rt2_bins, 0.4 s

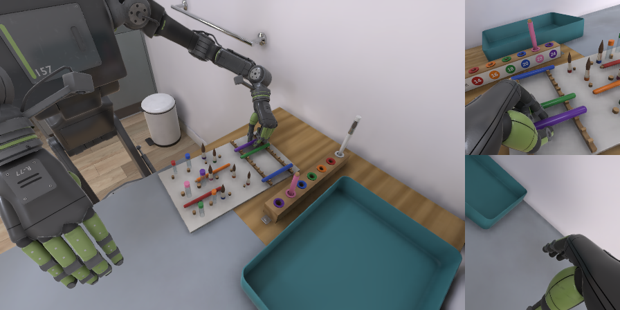R 524 -130 245, 0 0 -100, 100 0 0, 96, tips 15 -12 123, 21 106 124, 4 106 125, -13 107 122, -28 104 102. L 415 366 28, 0 -48 -88, -97 20 -11, 2, tips 15 -34 124, 16 -59 125, 6 -43 72, -10 -40 64, -21 -40 57. Base. Camera 769 -98 570, -48 49 -73, 70 71 2

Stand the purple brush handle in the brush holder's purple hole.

0 128 128 128 128 128 128 0 128 128 128 128 128 128 128 128 128 128 128 128 128 128 128 138 121 161 142 129 130 255 128 128 128 128 128 128 128 128 125 128 128 125 128 128 126 128 128 128
